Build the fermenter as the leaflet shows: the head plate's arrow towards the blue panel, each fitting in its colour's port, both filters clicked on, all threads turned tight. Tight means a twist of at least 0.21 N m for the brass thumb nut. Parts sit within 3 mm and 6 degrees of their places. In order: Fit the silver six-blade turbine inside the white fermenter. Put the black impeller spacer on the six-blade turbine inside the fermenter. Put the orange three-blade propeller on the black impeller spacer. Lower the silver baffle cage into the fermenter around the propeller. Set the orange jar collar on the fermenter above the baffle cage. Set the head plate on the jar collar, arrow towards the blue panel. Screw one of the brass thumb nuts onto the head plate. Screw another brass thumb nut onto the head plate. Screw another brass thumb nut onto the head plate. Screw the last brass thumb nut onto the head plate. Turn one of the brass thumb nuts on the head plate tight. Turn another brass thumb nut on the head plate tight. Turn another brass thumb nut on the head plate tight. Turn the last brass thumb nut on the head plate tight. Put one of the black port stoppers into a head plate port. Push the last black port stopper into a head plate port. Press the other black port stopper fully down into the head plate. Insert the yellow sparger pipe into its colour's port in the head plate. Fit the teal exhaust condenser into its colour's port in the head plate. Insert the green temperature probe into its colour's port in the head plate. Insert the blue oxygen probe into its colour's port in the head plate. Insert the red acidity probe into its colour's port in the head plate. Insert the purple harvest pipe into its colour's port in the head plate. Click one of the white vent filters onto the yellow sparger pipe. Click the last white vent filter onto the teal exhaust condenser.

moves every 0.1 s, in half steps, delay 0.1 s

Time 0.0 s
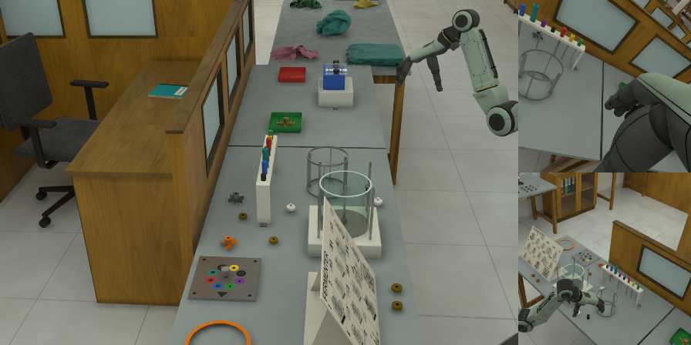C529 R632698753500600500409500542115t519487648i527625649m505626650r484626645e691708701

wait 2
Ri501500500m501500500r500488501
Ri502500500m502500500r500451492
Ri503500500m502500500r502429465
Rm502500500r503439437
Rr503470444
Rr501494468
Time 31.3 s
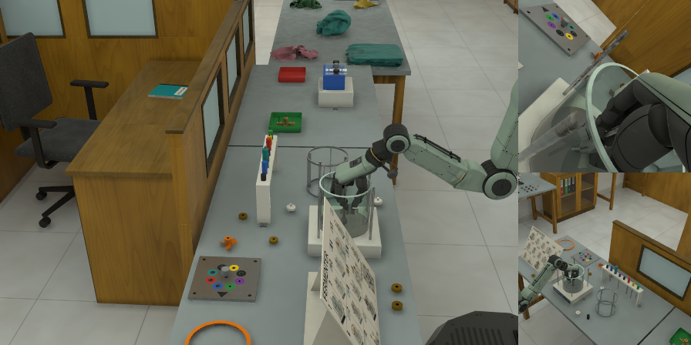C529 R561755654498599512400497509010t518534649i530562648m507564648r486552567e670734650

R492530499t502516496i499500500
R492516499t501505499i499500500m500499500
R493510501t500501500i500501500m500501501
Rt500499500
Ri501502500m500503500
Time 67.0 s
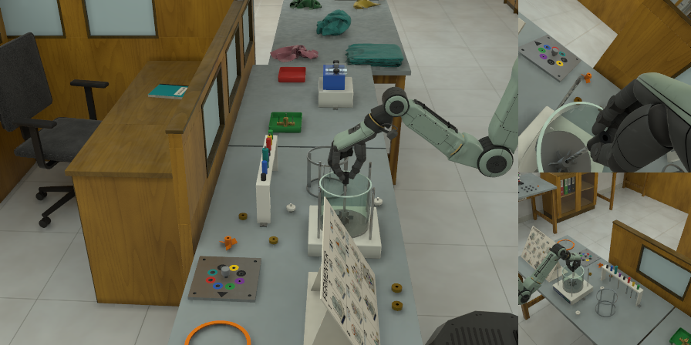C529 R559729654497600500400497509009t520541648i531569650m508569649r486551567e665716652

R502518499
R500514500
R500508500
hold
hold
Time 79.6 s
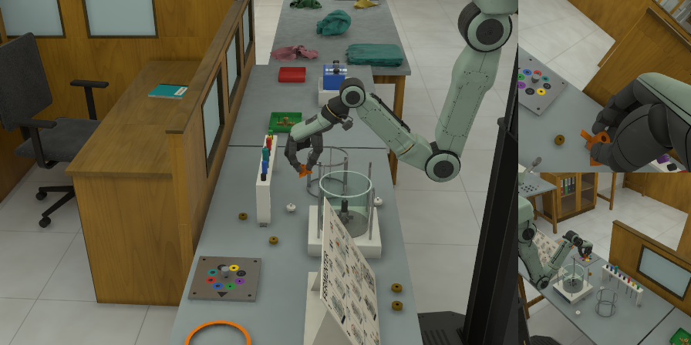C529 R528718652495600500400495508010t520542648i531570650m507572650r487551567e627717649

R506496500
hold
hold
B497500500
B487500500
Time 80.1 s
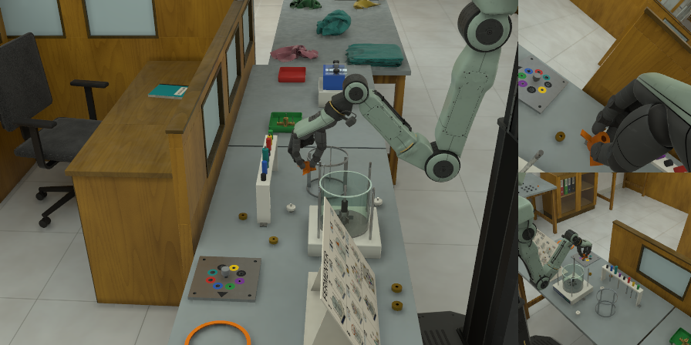C529 R529717652496600500400496508010t520542648i531570650m507572650r487551567e627717649

B473500500
B461500500
B454500500
B453500500
B459500500
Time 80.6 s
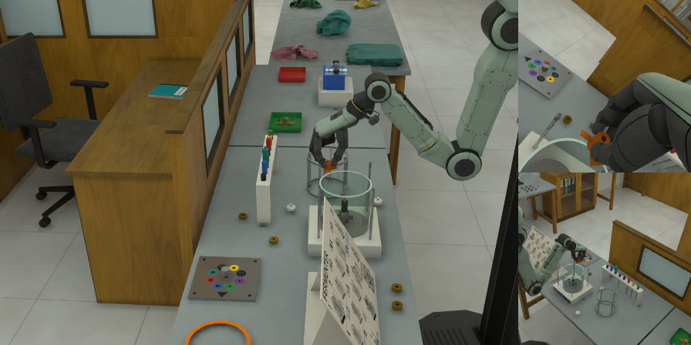C529 R548717653496600500400496508010t520542648i531570650m507572650r487551567e642717650

B469500500
B483500500
hold
hold
hold
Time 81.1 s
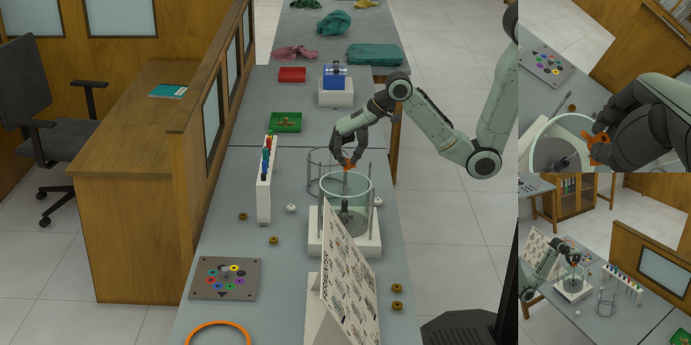C529 R559717654496600500400496508010t520542648i531570650m507572650r487551567e657717651

hold
hold
R507518499
R507540499
R504546499
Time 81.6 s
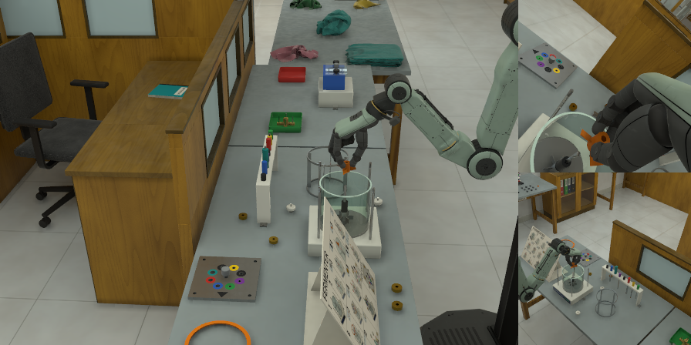C529 R560720654496600500400496508010t520542648i531570650m507572650r487551567e658717651

R502538499t500515495i498492497
R500522500
hold
hold
hold
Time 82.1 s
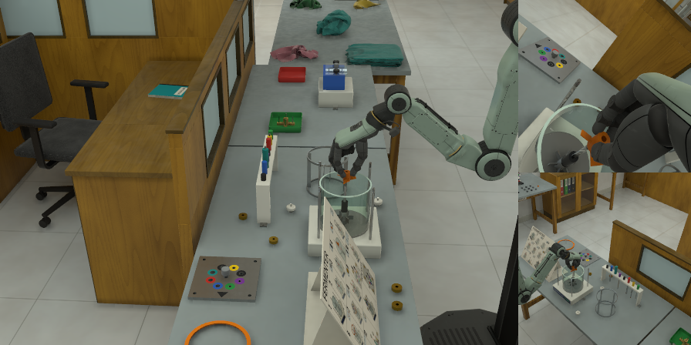C529 R560727654496600500400496508010t519542648i531570650m507572650r487551567e664718650

R499508498
R497518497
R499520498
R500518500
R500518500
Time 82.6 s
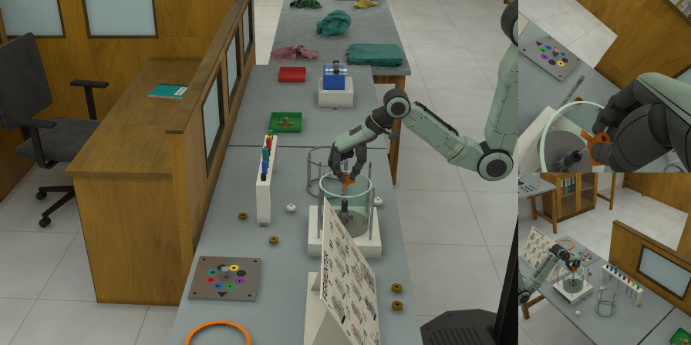C529 R559730654496600500400496508010t519542648i531570650m507572650r487551567e665718650

R500516500
R502510499
R502510499500500500500
R500508500
hold
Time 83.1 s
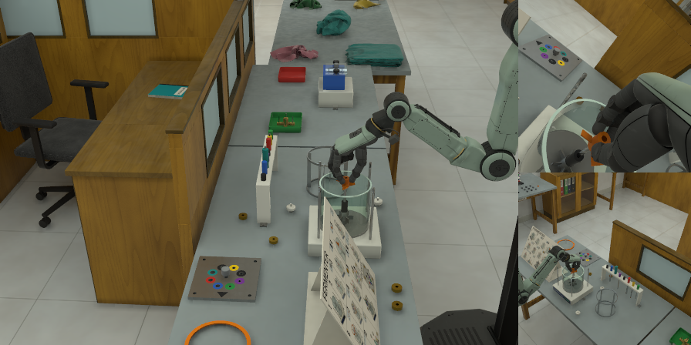C529 R559732654495600500400495508010t519542648i531570650m507572649r487551567e667718650

R500510500t502518494i498490497m500491496
R500520500t503525490i497487495m500487494
R500534500t503526490i497486495
R501544502t503527489i497485494m500486494
R503550500
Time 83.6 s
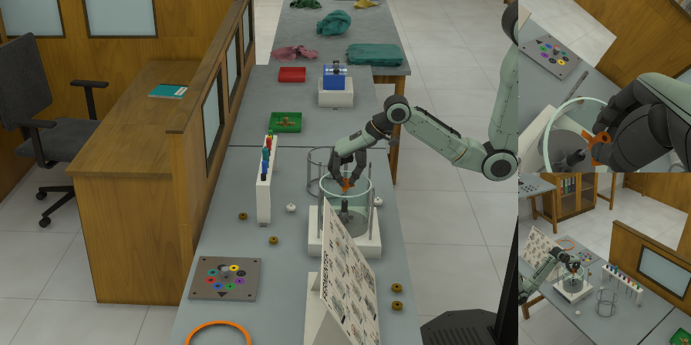C529 R559735654495600500400495508009t519542648i530570650m507571649r487551567e668718650

R502552499
R502554499
R502552499
R502548499
R502542499
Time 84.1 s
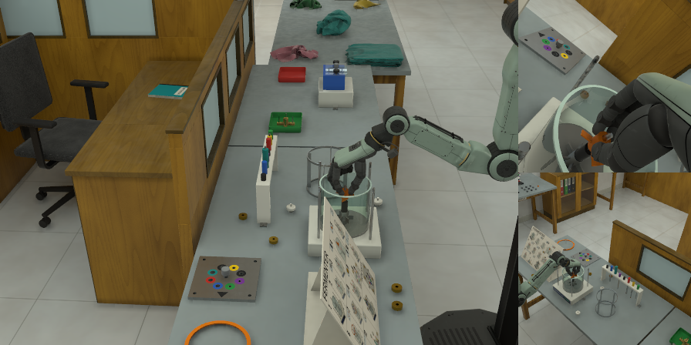C529 R559744654495600500400495508009t519542648i531569649m508571649r487551567e672719650

R502536499
R502528499
R503524500
hold
hold
R502514499
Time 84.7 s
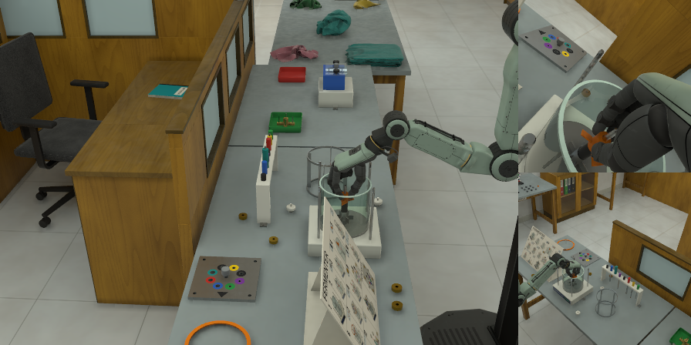C529 R559746654494600500400494508009t519542648i531569649m508571649r487551567e674719650

R502506499t503521493i498490497m500490496
R502504499t501507498i499496499m500496499
Rt500499500i500500499m500500499
Ri500501500m500501500
hold
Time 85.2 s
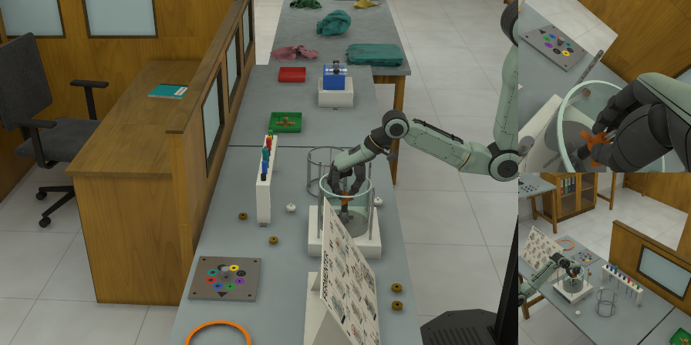C529 R559746654495600500400495508011t519540648i531570650m508572649r487551567e673719650

Rt500499500i500501500m500501500
Rt500497500i500502500m500502500
Rt500493500i500508500m500506500r500499503
Ri499509500m500507500r500497507
Ri500506500m500508501r500497509
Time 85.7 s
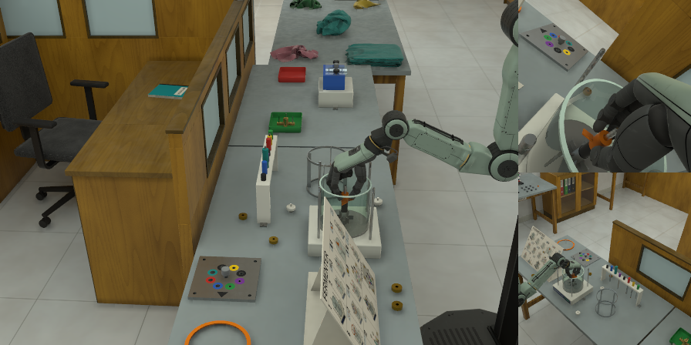C529 R559746654496600500400496508021t519536648i531576650m508576649r487551569e673719650

Ri500502500m500507501r500498508
Rr500500505
Rt501500501m501505502r500500503
hold
Rr500500501
R500498500
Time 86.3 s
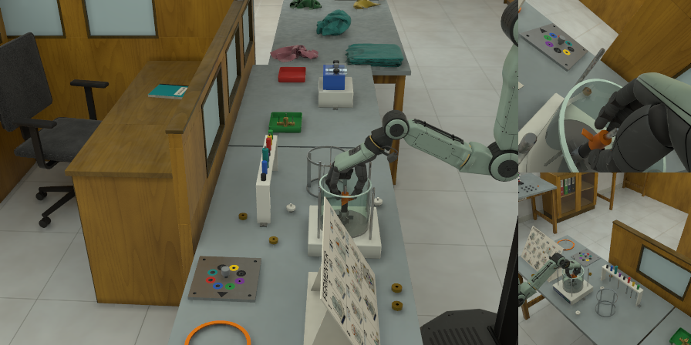C529 R560746654496600500400496508028t519533649i531580650m508581649r487548579e673719650

R499474498
R497446500t500497500i500502501m500505502
R500418503500502500500t500494500i500506500m500504500
R504406510t500491500i500509500m500505499
R515416535499504498500t500489500i500510500m500507499
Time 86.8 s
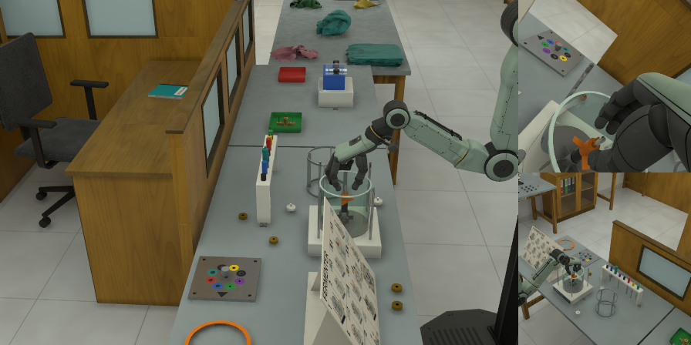C529 R559735654496600500400496509034t519531649i531582650m508586651r487548579e669719650

R526438563500506497500t500489500i500511500m500509499
R533470583500508497500t500488500i500511500m500510500
R533496596500508497500t500488500i500511500m500511500
R526512602500508497500t500488500i500511500m500511500
R516514603500508497500t500488500i500511500m500511500
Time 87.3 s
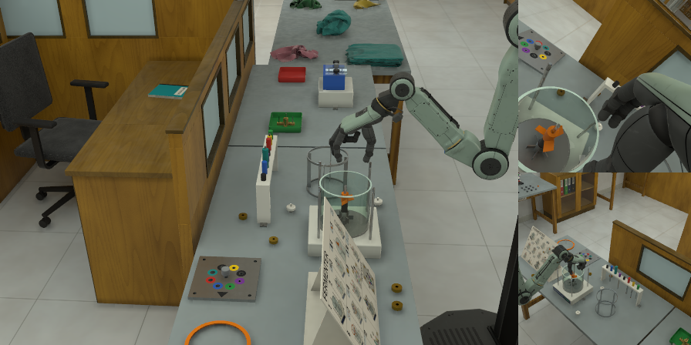C529 R566722671497600500401497514066t519514649i531599650m509599650r487548579e664718652

R500514603502508499500t500489500i500511500m500511500
R484514604502508499500t500489500i500511500m500511500
R472514602502508499500t500489500i500511500m500512500
R464514598502508499500t500489499i500509500m500511500
R458512595502508499500t500491499i500507500m499509500
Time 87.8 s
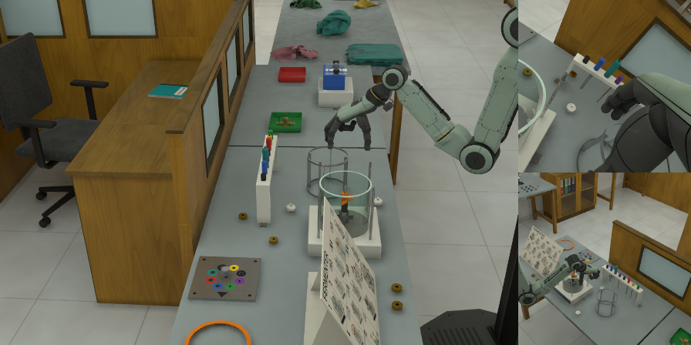C529 R565726699498600500402498521102t519496649i531617650m509617650r487548579e657717660

R454514593502508499500t500495499i500505499
R454522588502508499500
R458530579503508500500
R474538552
R487540522501504502500
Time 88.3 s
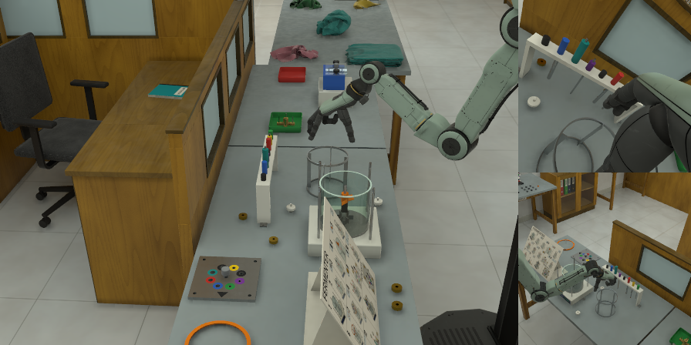C529 R553732724500600499404500528115t519487647i531625649m508626650r487548579e644712673

R495526504
hold
hold
hold
hold
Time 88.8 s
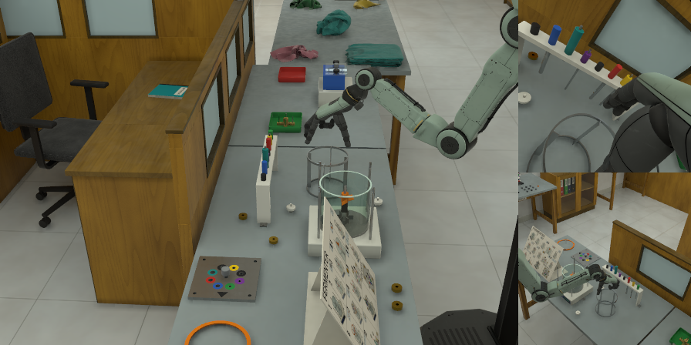C529 R552737727499600500404500530115t519487647i531625649m508626650r487548579e644712673

Rt501496499i499506498m500502499r500500502
Rt499486494i498516492m500511494r499501515
Rt499478487i497525483m499521486r497529547
Rt502475482i497523481m498522483r495582550
Rt500483485i498517483m498519483r497602526
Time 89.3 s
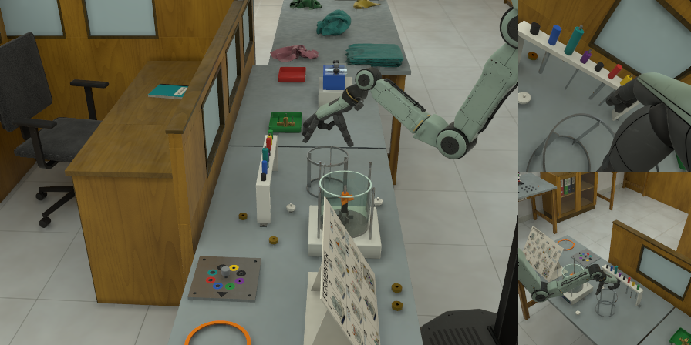C529 R552737727499600500404499530115t519474642i529639643m508636644r486550599e644712673

Rt500490490m498512489r500579498
Rt498496495m499506494r502531490
Rt500499498r501512493
R500504500t501502501i500497502m500498502r500503499
R501526502502496499500t501502501i500497502m500499501
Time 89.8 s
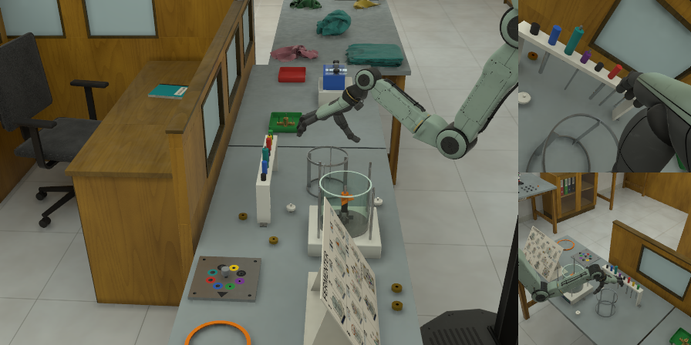C529 R552737727499600500404499530115t519456626i527655627m505655627r484651625e644712673

R504548502502494499500t500505504i500495503m500498501
R503554500t500501500i500499500
R501548502t500501500m500499501
R500538500500500500500
R502530499i500501500
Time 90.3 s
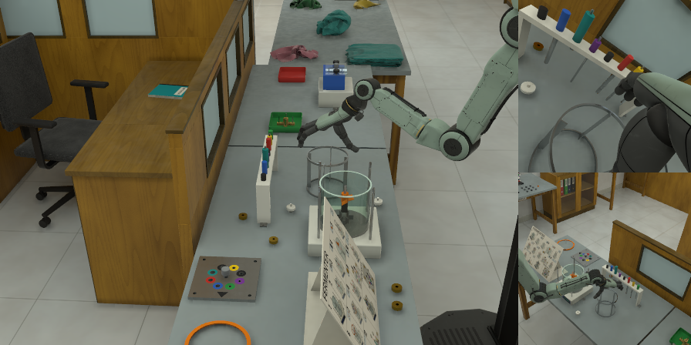C529 R552748728500600500404500527115t519459628i527652628m505653628r483654625e647713671

R502522499
R500516500
R500508500
hold
R500500500
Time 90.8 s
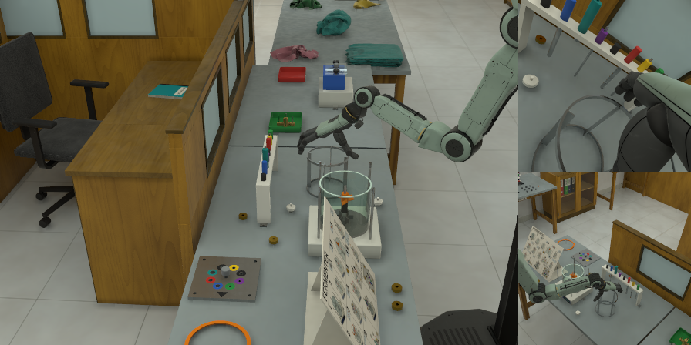C529 R552754727500600500404500527115t519460628i527653628m505653629r483654625e648713670

Rt500502502i500498502m500499502r500499501
Rt500504506i500495505m500495505r500496505
hold
Rt500504505i500495505m500494505r500495505
Rt500504503i500494505m500495505r500493505
Rt500504502i500494505m500495504r500493505
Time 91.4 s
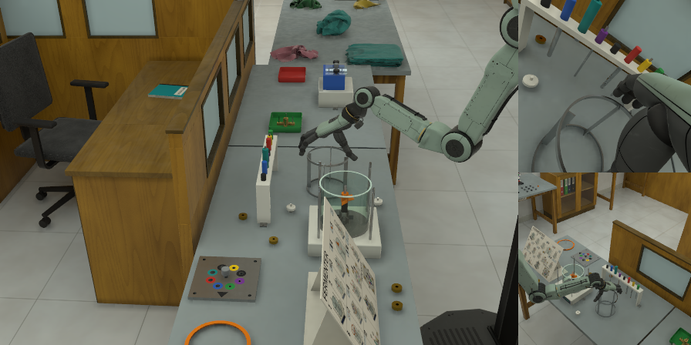C529 R552754727500600500404500527115t519464634i527648633m505648634r484649630e648713670

Ri500494504m500495504r500494504
Rt500502501i500494504m500494504r500495504
Ri500495504m500495504r500496504
Rt500501501i500496504m500495504r500496503
Rt500501501i500495504m500495504r500495504
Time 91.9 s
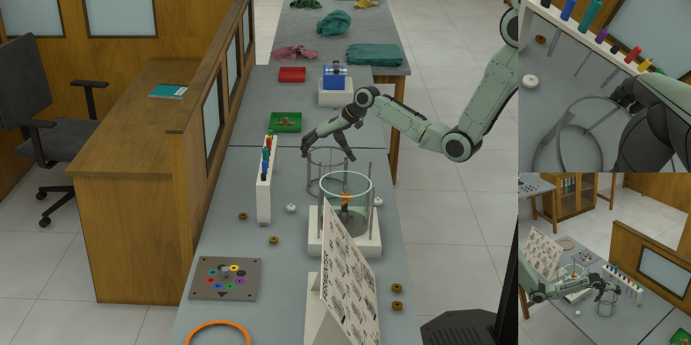C529 R552754727500600500404500527115t519469637i527639640m505640641r484640637e648713670

Rt500503501i500500499m500499500r500494504
Rt500505503r500495503
Rt500505503m500502498r500494503
Rt500505503r500494503
Rt500502501i500499501m500499501r500501500
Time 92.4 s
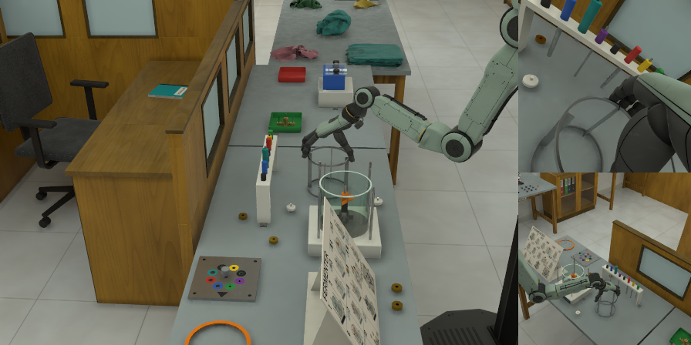C529 R552754727500600500404500527115t519473640i527638641m505638642r484633642e648713670

Rt500508502i500495502m500497501r500501499
Rt500514504i500491504m500494502
Rt500516504i500491503m500494501r500499500
Rt500515505i500490504m500492502r500497501
hold
Rr501496501
Rm500493502
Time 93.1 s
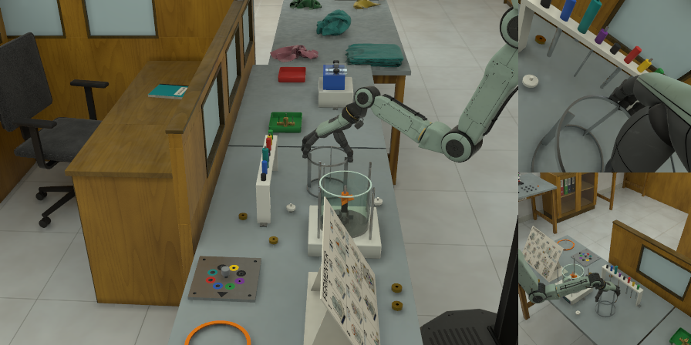C529 R552754728500600500404500527115t520477642i527636642m505637643r483632642e648713670

hold
R500492500e498490501
R500476500e498476501
R498458501t498515504i499492503r500498501e498464501
R500446500e497458503
R502446499e498458501
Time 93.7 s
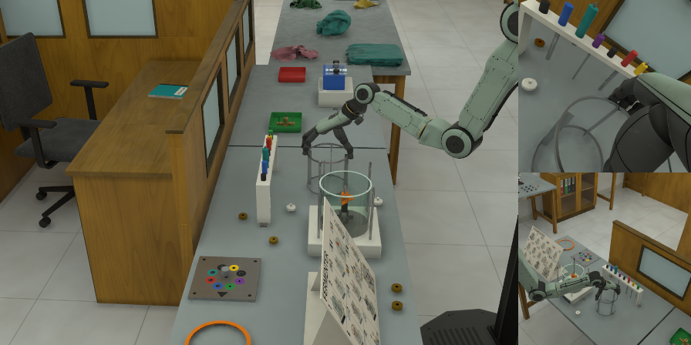C529 R552749728500600500404500527115t521477642i527636642m505637643r484632642e648709670

R500452500e498458501
R500458500e498458501
R500458500t497514504r501496501e498458501
R500458500e500458500
R500464500e500458500
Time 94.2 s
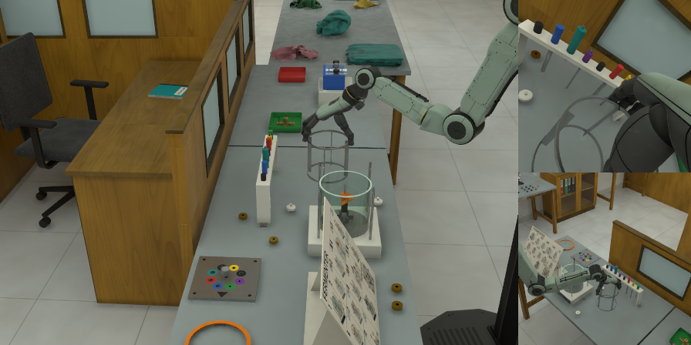C529 R552736728500600500404500527115t520478642i527636642m505637643r483632642e647697671

R502478499e502468499
hold
hold
hold
hold
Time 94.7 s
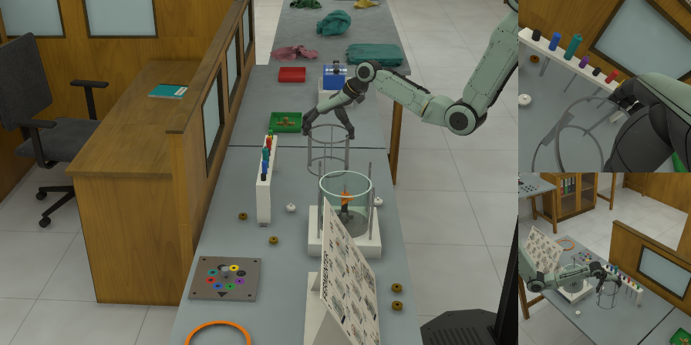C529 R552732727500600500404500527115t519478642i527636642m505637643r483632642e648691670

hold
R500480500
R499460498500498500500
R499436496500496500500
R501420489500496500500
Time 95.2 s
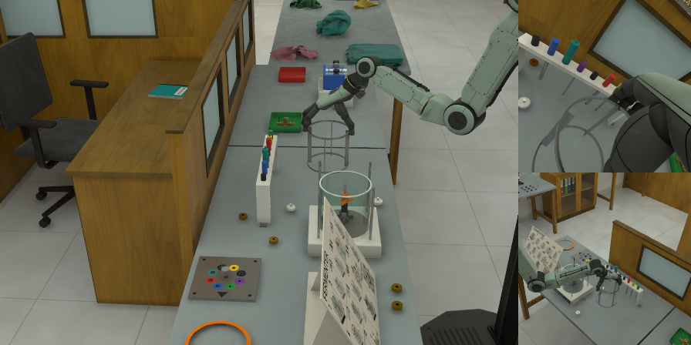C529 R552726727500600500403500526115t519478642i527636642m505637643r483632642e647691671

R503412473500494500500
R506412458499494498500
R505418442499494498500
R505426429500494500500
R504438419499494498500
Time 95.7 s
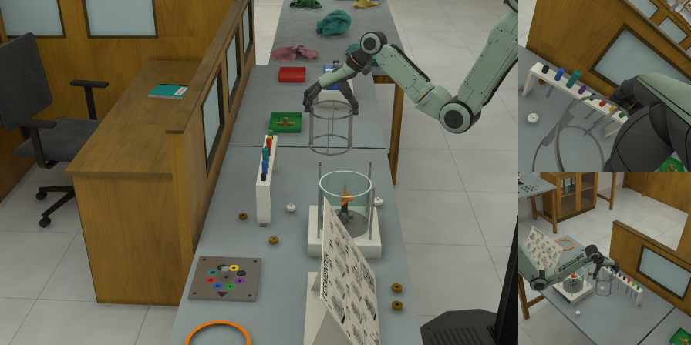C529 R553703717500600501402500521115t519478642i527636642m505637643r483632642e644690672

R507448414499494498500
R508456408
R509464404499494498500
R508468403499494498500
R508470403499494498500
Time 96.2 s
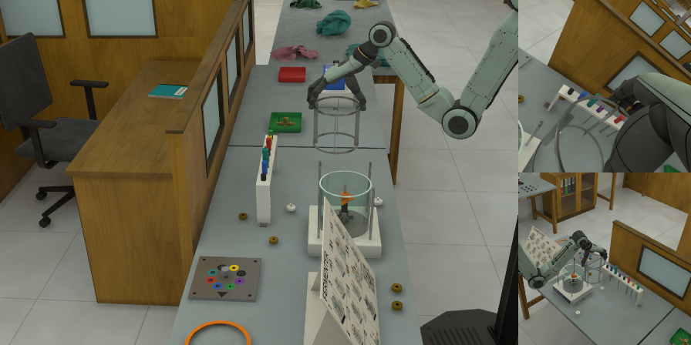C529 R555691693500600501401500516115t519478642i527636642m505637643r483632642e643691665

R508474403499494498500
R508478403497494500500
R508482400497494500500
R510490401499494498500
R507510411500494500500
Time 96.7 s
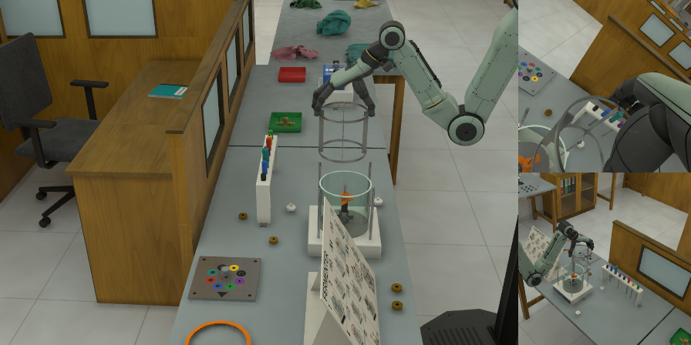C529 R558685666500600500401500511115t519478642i527636642m505637643r483632642e644692656

R505530427
R504542456497496500500
R502542485
R501524502
R501506502500500500500
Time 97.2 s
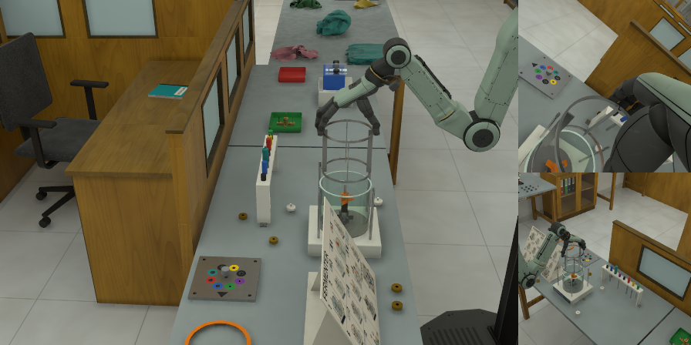C529 R559694652501600500400501508115t519478642i527636642m505637643r483632642e652694651

R500498500
hold
R503500500500500503500
R508510501501500510500
R514520498499500517500
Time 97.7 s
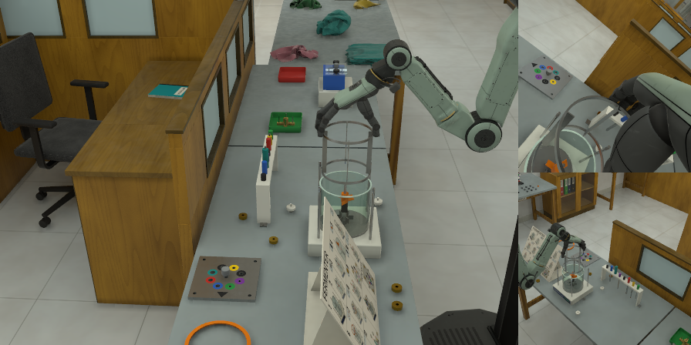C529 R559695652499600500400499508115t519478642i527636642m505637643r483632642e654694651

R514524498499500514500
R509526498499500508500t499513504i499492503m501493502r501495502
R502524499
R500520500
R503512500
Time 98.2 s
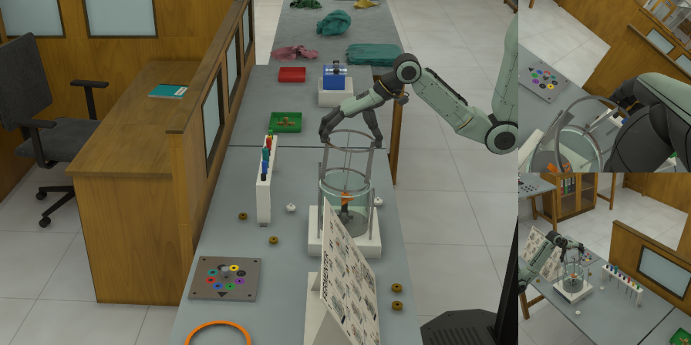C529 R561702652490600499401490508115t520477642i527636642m505636644r484631643e667696650

R510502499
R511498498
R510500499
R503504500500500497500
R497510500500500494500
